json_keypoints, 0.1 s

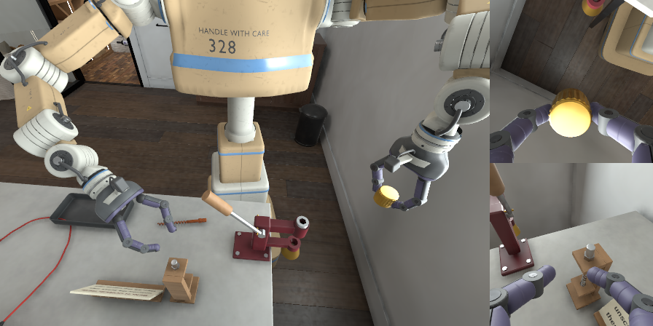R 486 -214 176, 49 70 -53, 82 -57 -1, 32, tips 0 -24 146, 0 24 146. L 466 278 245, 0 0 -100, -94 -35 0, 31, tips 0 23 145, 0 -24 146. Base. Camera 724 -80 619, -71 11 -70, 11 99 4
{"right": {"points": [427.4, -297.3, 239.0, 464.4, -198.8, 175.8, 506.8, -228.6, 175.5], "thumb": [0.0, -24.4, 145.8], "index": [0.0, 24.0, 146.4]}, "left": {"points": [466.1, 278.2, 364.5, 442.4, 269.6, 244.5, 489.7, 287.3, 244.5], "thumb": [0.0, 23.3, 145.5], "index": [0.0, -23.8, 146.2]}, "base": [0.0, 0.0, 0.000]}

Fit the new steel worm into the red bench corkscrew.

{"right": {"points": [444.6, -292.2, 234.9, 491.8, -192.3, 181.5, 532.2, -224.8, 181.4], "thumb": [0.0, -24.3, 145.8]}, "left": {"points": [466.1, 278.4, 364.9, 449.3, 272.1, 244.9, 483.0, 284.8, 245.0], "thumb": [0.0, -8.4, 129.6], "index": [0.0, 22.1, 118.2]}, "base": [0.2, 0.1, 0.000]}
